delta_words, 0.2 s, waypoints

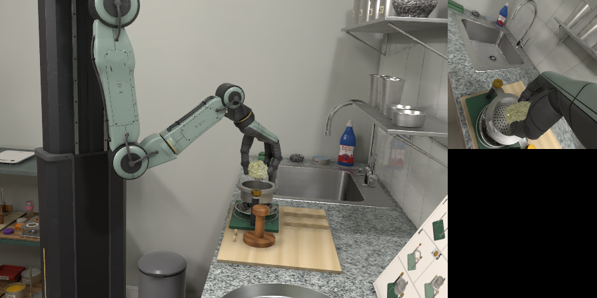R 127 378 1440, 0 100 -1, 90 1 44, 45, tips 21 18 149, 27 80 150, 5 85 150, -16 77 146. Base. Camera 1466, 1 22 98, 100 -5 0

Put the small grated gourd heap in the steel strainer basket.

R left 1 down 1 away 10 tipaway 1 ccw 1 close 16t499505499i500499500m500496498r500499500 B501500500
